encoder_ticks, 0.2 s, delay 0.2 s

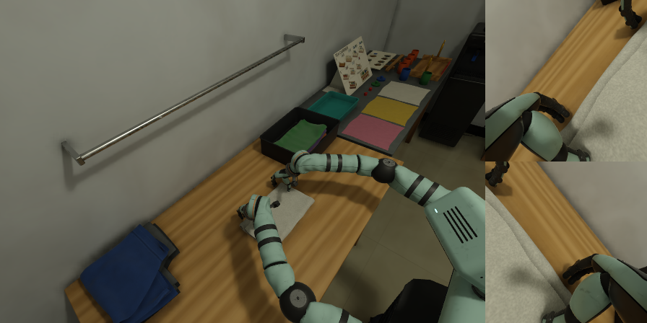R joints 111 39 -75 50 97 -74 53, 786 -118 808, -8 -1 -100, 99 12 -8, 57, tips 13 5 104, 18 74 106, 3 74 105. L joints 108 38 -65 52 91 -80 56, 780 109 812, -8 1 -100, -99 11 8, 56, tips 13 -5 105, 18 -74 105, 4 -74 105. Torso joints 70. Base. Camera 378 482 1644, 54 -50 -68, -74 -67 -9
3310,2491,1195,2617,3151,1202,2651,57,13,5,104,18,74,106,3,74,105,3273,2476,1304,2637,3084,1132,2684,56,13,-5,105,18,-74,105,4,-74,105,70,0,0,2048

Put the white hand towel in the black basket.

3297,2484,1190,2617,3130,1220,2660,57,13,4,104,18,75,105,4,74,105,3257,2474,1298,2644,3059,1155,2694,57,13,-5,105,18,-74,105,4,-74,105,70,0,0,2048
